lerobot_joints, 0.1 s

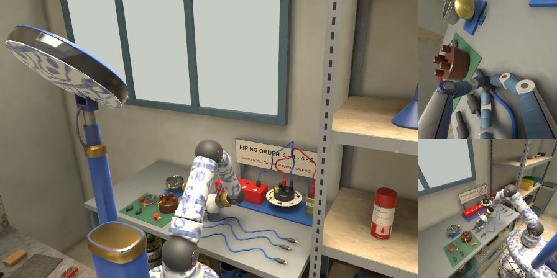R joints -9 40 -5 112 82 60 33, 504 246 19, 6 84 -54, -2 -54 -84, 15, tips 0 -15 145, 14 6 145, -15 6 145. Torso joints 479. Base. Camera -582 -553 879, 78 52 -36, 53 -84 -5
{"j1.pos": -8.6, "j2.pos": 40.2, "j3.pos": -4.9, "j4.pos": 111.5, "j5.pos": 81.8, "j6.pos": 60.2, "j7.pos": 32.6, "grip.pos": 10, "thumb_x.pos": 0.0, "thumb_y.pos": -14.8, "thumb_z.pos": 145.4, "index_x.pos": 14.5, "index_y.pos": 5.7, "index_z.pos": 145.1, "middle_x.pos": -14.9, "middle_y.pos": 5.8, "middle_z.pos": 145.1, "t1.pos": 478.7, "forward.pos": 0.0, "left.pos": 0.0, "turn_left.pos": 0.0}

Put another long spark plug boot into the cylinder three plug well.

{"j1.pos": -9.9, "j2.pos": 35.7, "j3.pos": -5.7, "j4.pos": 112.0, "j5.pos": 79.3, "j6.pos": 58.1, "j7.pos": 31.3, "grip.pos": 0, "thumb_x.pos": 0.0, "thumb_y.pos": -5.9, "thumb_z.pos": 140.3, "index_x.pos": 2.5, "index_y.pos": -0.3, "index_z.pos": 138.1, "middle_x.pos": -2.4, "middle_y.pos": 0.5, "middle_z.pos": 138.9, "t1.pos": 478.9, "forward.pos": 0.0, "left.pos": -0.1, "turn_left.pos": 0.0}
